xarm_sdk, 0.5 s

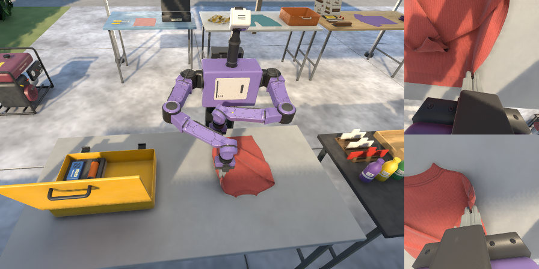R 560 -100 50, 0 -5 -100, 2 -100 5, 4. L 317 -101 49, 0 -6 -100, 2 -100 6, 5. Base. Camera 1225 -284 999, -71 8 -70, 8 100 3
right.set_servo_cartesian([559.5, -99.6, 49.9, 176.9, 0.2, 1.0])
right.set_gripper_position(34)
left.set_servo_cartesian([317.2, -101.1, 48.8, 176.8, 0.2, 1.3])
left.set_gripper_position(41)
base.move(0.0, 0.0, 0.0)

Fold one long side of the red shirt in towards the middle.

right.set_servo_cartesian([559.7, -76.3, 66.3, 168.3, -0.1, 0.9])
right.set_gripper_position(0)
left.set_servo_cartesian([315.5, -78.5, 64.7, 168.1, 0.3, 1.3])
left.set_gripper_position(52)
